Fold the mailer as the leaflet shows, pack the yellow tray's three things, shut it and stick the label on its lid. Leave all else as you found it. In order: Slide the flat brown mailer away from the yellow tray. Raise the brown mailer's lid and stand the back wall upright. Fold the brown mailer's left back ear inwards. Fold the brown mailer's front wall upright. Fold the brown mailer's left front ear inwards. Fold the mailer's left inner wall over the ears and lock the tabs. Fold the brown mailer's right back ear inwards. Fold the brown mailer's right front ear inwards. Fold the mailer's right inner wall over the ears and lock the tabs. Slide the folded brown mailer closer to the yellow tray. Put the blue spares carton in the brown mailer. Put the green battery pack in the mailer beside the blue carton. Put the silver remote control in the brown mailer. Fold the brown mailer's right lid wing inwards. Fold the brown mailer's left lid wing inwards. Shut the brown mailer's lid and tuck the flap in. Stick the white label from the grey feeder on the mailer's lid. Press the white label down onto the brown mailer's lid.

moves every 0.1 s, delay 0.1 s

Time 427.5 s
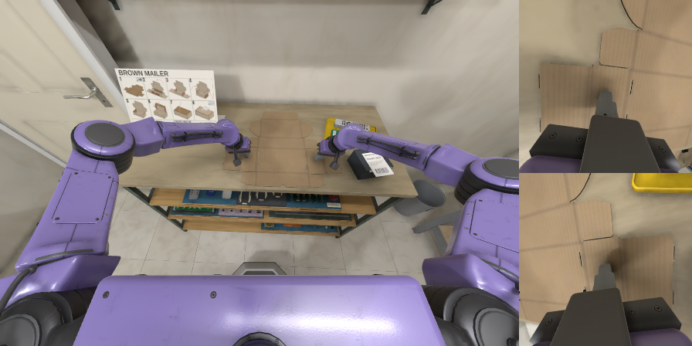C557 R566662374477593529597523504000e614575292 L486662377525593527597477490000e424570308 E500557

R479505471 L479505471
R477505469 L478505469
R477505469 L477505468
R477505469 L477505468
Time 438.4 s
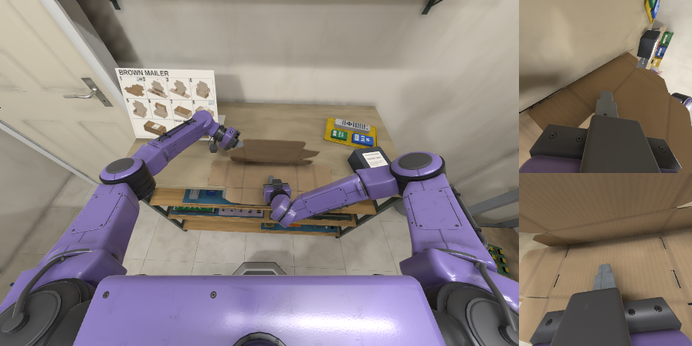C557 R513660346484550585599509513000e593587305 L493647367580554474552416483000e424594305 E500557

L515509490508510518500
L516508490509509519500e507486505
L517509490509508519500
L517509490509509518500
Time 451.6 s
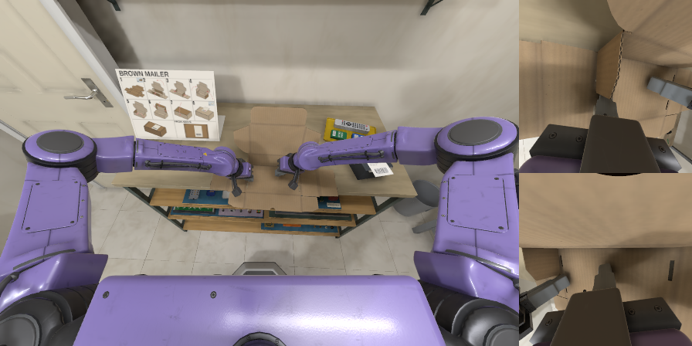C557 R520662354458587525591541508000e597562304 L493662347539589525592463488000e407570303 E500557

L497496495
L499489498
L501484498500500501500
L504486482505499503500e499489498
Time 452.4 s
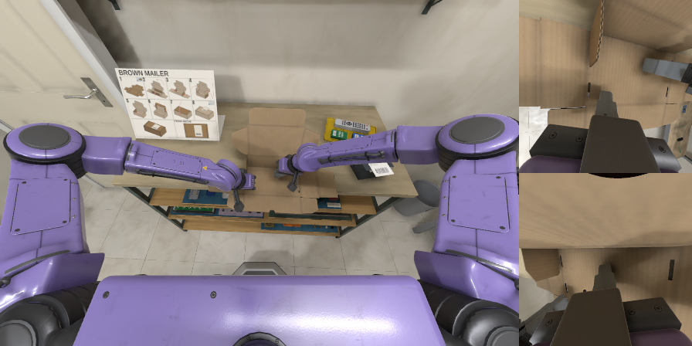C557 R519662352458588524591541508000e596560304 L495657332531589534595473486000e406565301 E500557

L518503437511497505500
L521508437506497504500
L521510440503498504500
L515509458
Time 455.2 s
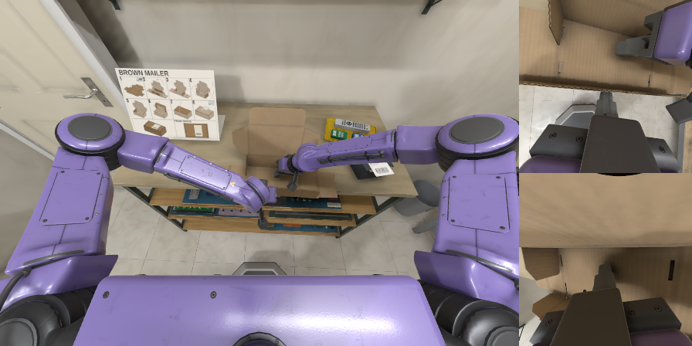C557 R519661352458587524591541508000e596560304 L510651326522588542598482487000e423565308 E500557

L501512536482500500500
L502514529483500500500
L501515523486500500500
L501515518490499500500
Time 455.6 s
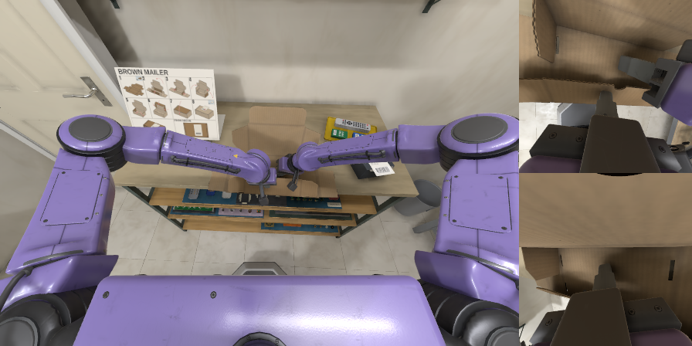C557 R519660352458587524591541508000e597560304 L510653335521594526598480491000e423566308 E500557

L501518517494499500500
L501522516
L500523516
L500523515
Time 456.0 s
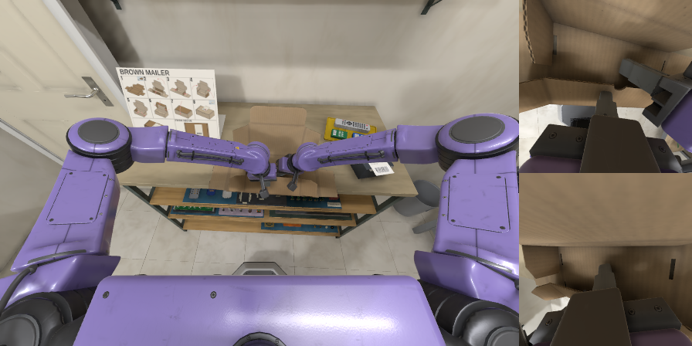C557 R519661353458587525591541509000e597560306 L511655339522596516598479493000e425568311 E500557

hold
R500511499497499500500 L500520513
hold
R500510499
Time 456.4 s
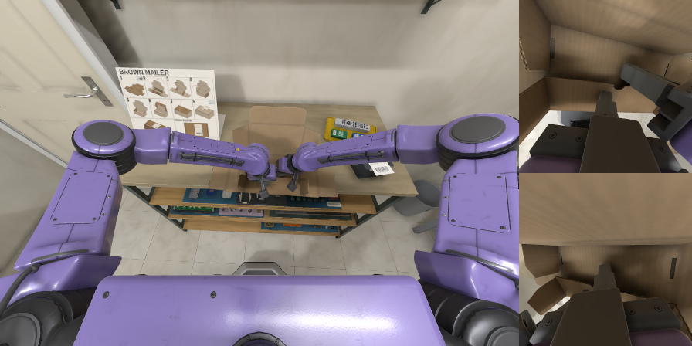C557 R519660352458587525591541509000e597560305 L510658340521596517598480493000e426570310 E500557

hold
hold
hold
hold
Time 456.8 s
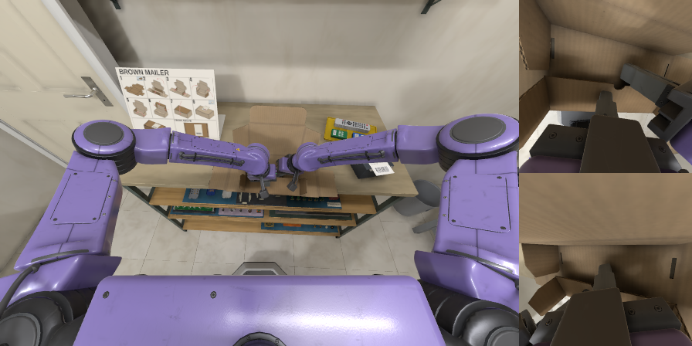C557 R519661352458587525591541509000e597560305 L510658340521596517598480493000e426570310 E500557

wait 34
L499498502504501500500
L498486495509503500500
L497478483514503499500e487477495
L495474469515502499500e487476494
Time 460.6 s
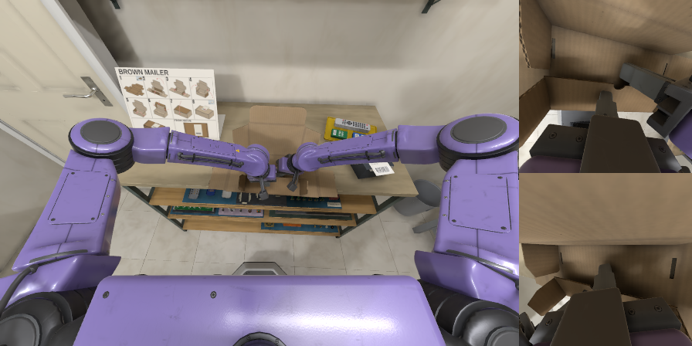C557 R519660352458587524591542509000e597560304 L510657338521595521598480491000e425568309 E500557

L491483454512501499500e486481494
L483494449e484489494
L467506457499500500500e471496490
L452513472492500500500e455500483
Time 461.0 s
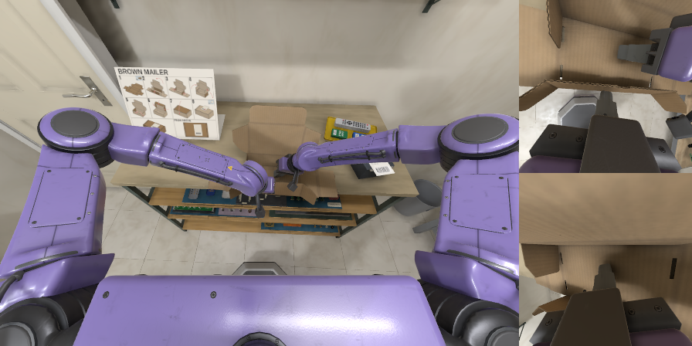C557 R519660351458587524591542509000e597560304 L507650326523591534597481486000e420561307 E500557

L441517485488500501500e447503477
L438519494486500501500e447504473
L443518503487500501500e453505473
L449517513487500501500e463505476
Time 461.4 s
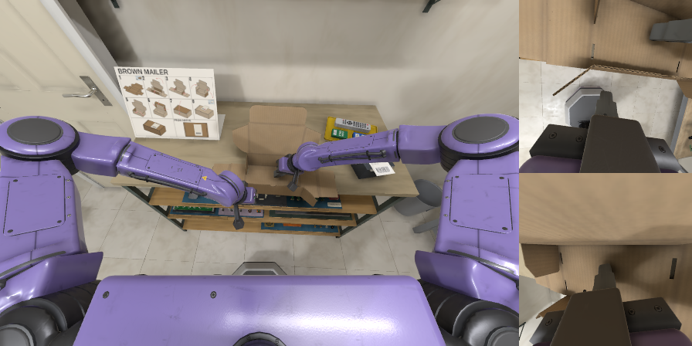C557 R519660351458588523591541509000e597560303 L491654318522594525597480488000e405561300 E500557

L459512526489500501500e476504483
L468507538489500501500e489502492
L482502547490500501500e503502503
L496499551490500501500e516504513
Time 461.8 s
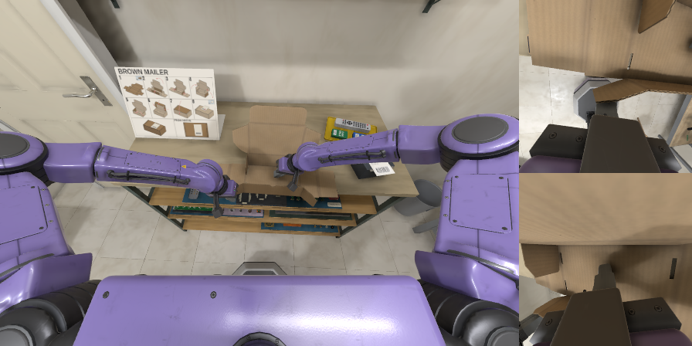C557 R519660351458588524591541509000e597560303 L477658322522597514597479491000e395563294 E500557

L513499548491500501500
L528499541492500501500
L539501529493500500500
L545502517494500500500e542509522
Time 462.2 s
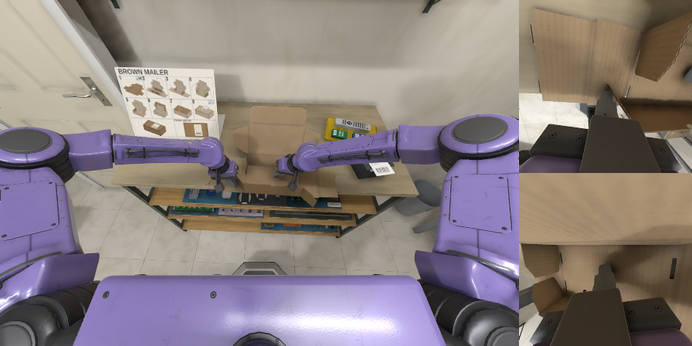C557 R519660351458588524591541509000e597560303 L477658339520598501598480493000e403565299 E500557

L545503504495500500500e537508517
L542503493496500500500e532506513
L534503485
L525503481
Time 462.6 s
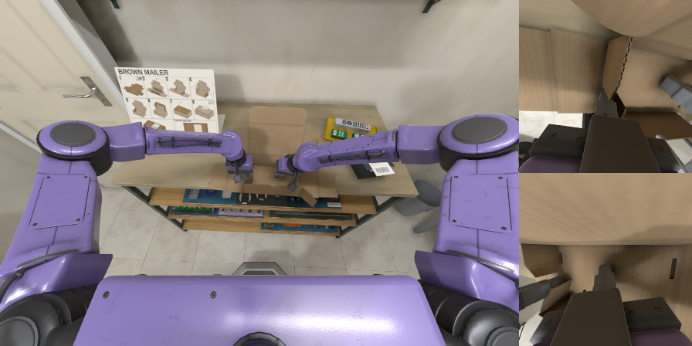C557 R519661351458588523591541508000e597560303 L491659342520598495598480494000e416567306 E500557

L514502485
L506502492
hold
L500501502
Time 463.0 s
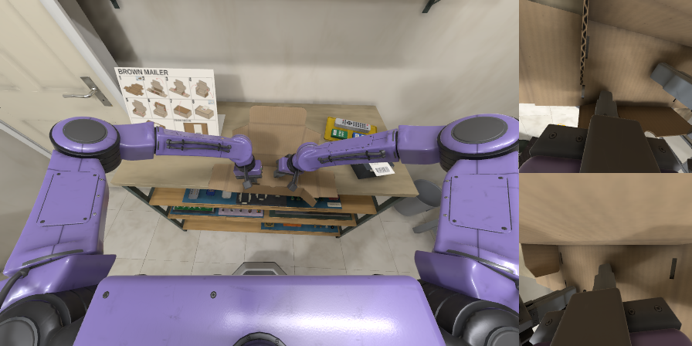C557 R519660351458587524591542509000e597560304 L497659337520598494598480494000e420566307 E500557

L499499512
L499497523501500500500
L502494533504500500500e506505502
L504490536508500499500e505499501
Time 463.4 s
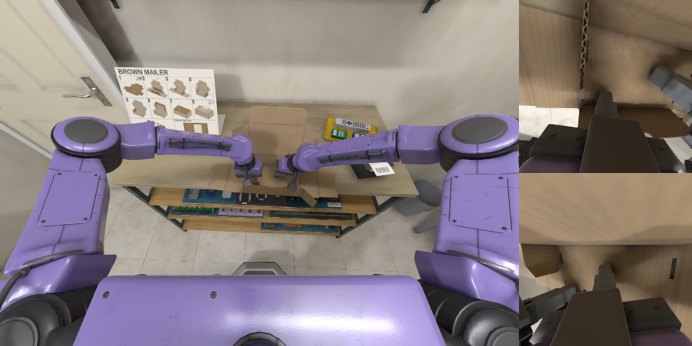C557 R519660351458588524591542509000e597560303 L497659340520598495598479494000e421567308 E500557

L502478528511500497500e496490498
L498463516512500495500e482478492
L494451505512500494500e471471486
L492449500512500493500e468471483
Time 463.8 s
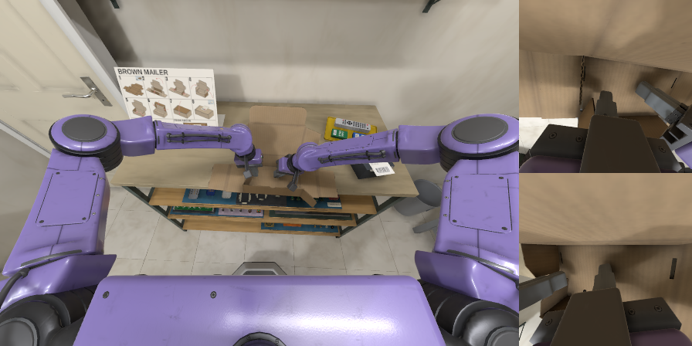C557 R518660351458587523590542508000e597560303 L498652349523597505597478492000e420564307 E500557

L494463499
L497480500
L500494501501501499500
hold
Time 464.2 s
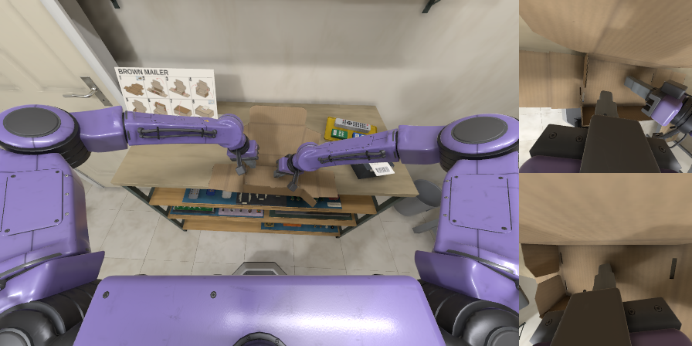C557 R519660351458587524591541509000e597560304 L496639348528595515596473489000e412557303 E500557

hold
hold
L480498505502499500500
L461498509504499500500e470499484
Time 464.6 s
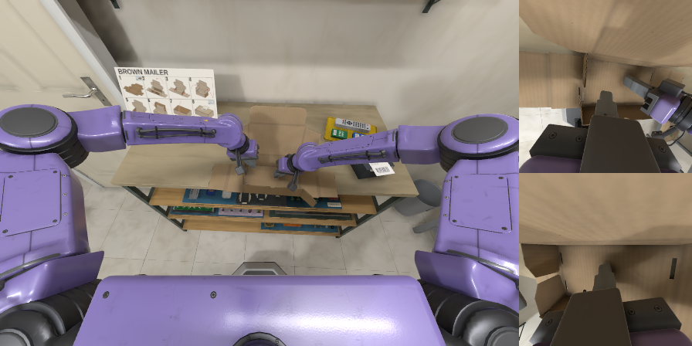C557 R519660351458587524591542509000e597560303 L496638348529595515596473489000e411556302 E500557

L448505515507499501500e464504481
L447518517508499502500e468510483
L460531515506499503500e480515491
L474539511504500502500e491518498
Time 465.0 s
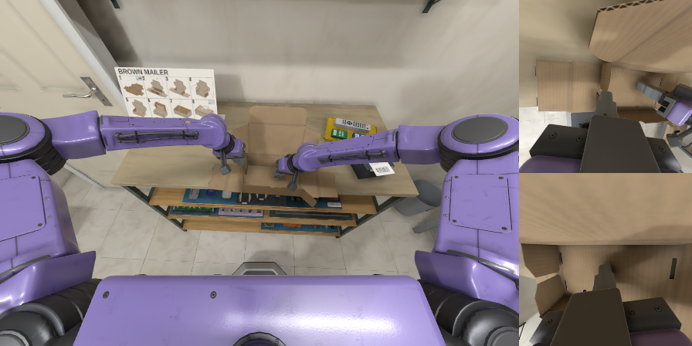C557 R519660351458588524591541509000e597560304 L482639352528594522596474488000e402557297 E500557

L487544506e500520504
L493545503501500501500e504520506
L497538501e505517506
L499529501
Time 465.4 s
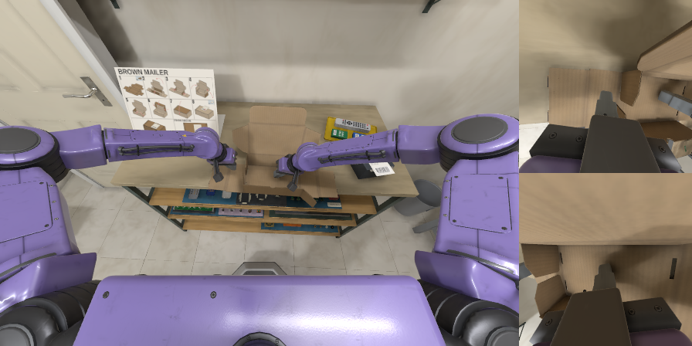C557 R519660351458588523591542509000e597560303 L475652354526593525596476487000e400563297 E500557

L500522501
L500518501
L500512502
L499509501
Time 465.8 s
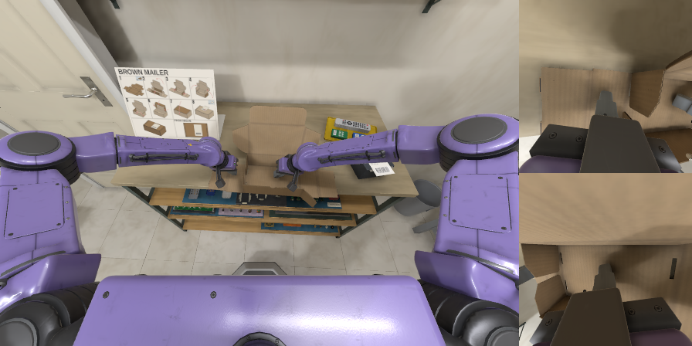C557 R519661351458587524591542509000e597560304 L475661354526593526596477487000e402567299 E500557

R498510497 L497509499499499500500
R495510495499498499500 L495508496
R491510492499497499500 L491508491499497500500
R488510489498496499500 L487508487499497501500
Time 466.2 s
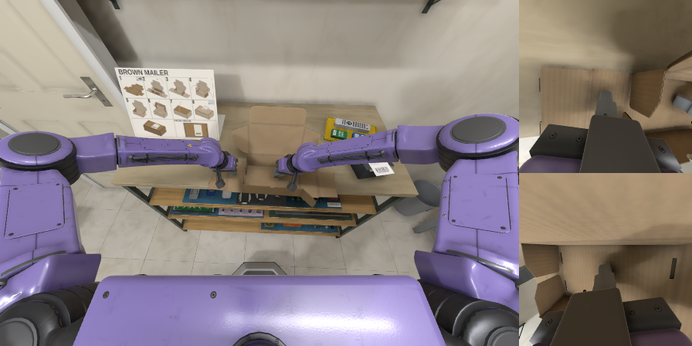C557 R518661351458587524591541509000e596560304 L475661354526593526596476487000e401567299 E500557

R486510488 L486509485499497501500
R487510490498497499500 L487509487499497501500
R490510493499498500500 L490509491
L493508495
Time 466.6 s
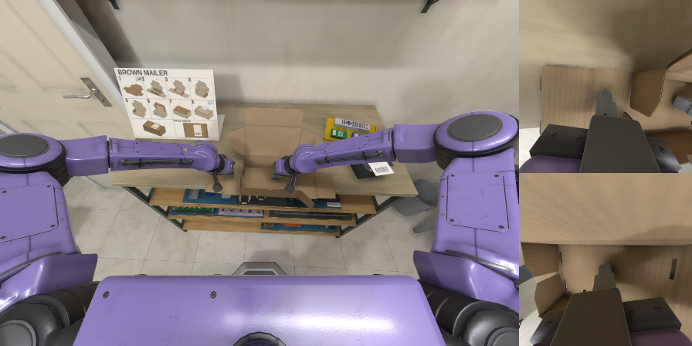C557 R515661349458588522591541512000e594559305 L472661350525593528597477490000e397566297 E500557

R496510497 L496502497
L497495498e498498498
R497510498 L497485498498500500500e495494495
L498476499e493490493
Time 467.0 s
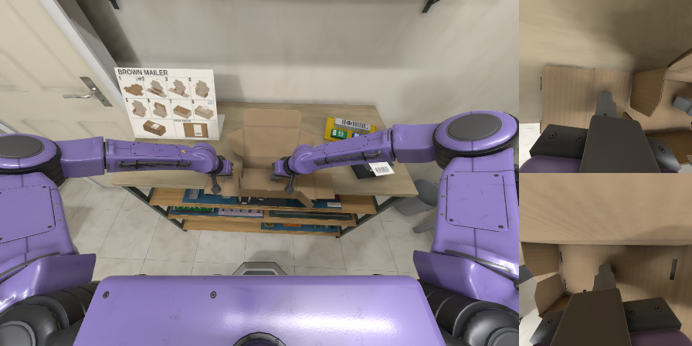C557 R515661348457587522590541513000e594559304 L471660349524593528597477492000e397566295 E500557

L500470501e494486493
L500470502e496486494
L500479502e496491495
Le499495498
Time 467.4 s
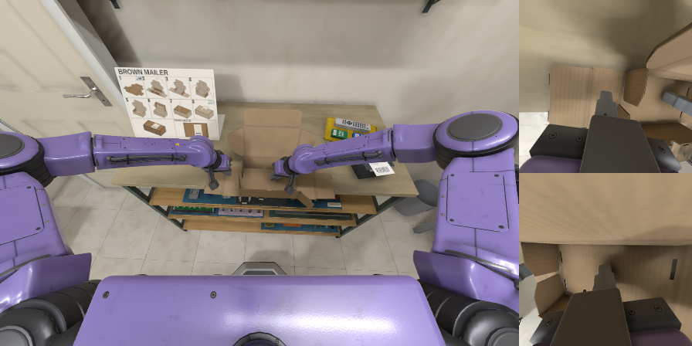C557 R515661348457588522590541513000e594559304 L471651348525593527597477492000e395562293 E500557

hold
hold
L499501501
hold
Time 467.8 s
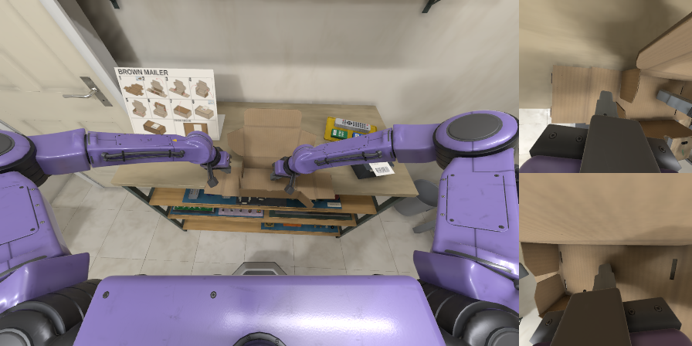C557 R515661348457588522590541513000e594559304 L471649348525593527597477492000e394561292 E500557

L489500496498499497540
L472499487495498491540
L455499479491497486539
L446498473490496483500e449522440
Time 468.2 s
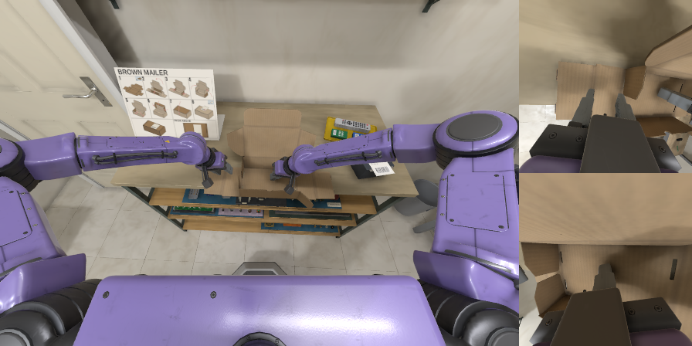C557 R514661348457587522590542513000e594559304 L466648346529593524596472494053e390561289 E500557

L443498471489496481500
L443498471489495481500
L443498471489496481500
L443498471489496481500
